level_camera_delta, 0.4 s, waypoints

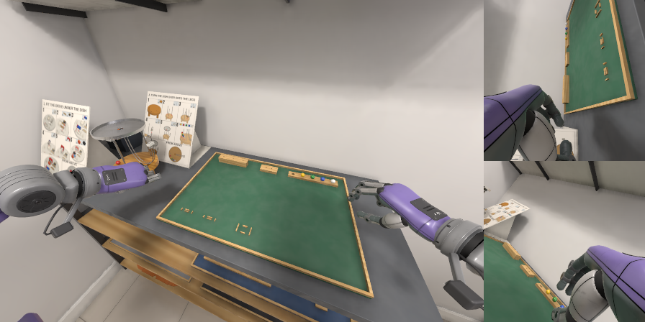R 286 318 257, -20 79 59, -25 -62 75, 26, tips 15 26 124, 24 67 125, 6 68 125, -10 40 66. L -293 333 359, -17 70 70, -93 13 -36, 13, tips 17 -28 106, 18 -67 108, 6 -44 74, -10 -40 65. Base. Head 26 35. Camera 431, 0 58 81, 100 0 0

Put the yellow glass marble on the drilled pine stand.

R500500500500500500499t500500500i500500500m500500500r500500501 L646516536476496493499t500500500i500500500m500500500r500500499 B500500500 E499500
